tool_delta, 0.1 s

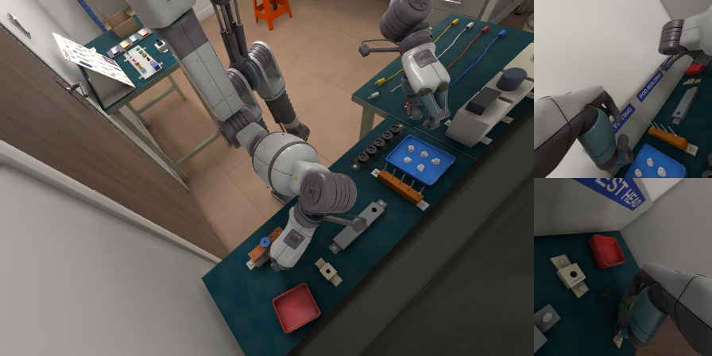R -110 651 174, -31 92 26, -63 1 -78, 3, tips 24 40 133, 27 73 135, 9 55 84. L 263 505 408, 15 90 -41, -10 42 90, 14, tips 24 -34 133, 26 -83 135, 9 -54 93. Camera 1470, -21 83 51, 97 24 0

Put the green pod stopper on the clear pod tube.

R483498461499500498497t500501500i500498500m500500500 L500500500500500500499t500500500i500500500m500500500
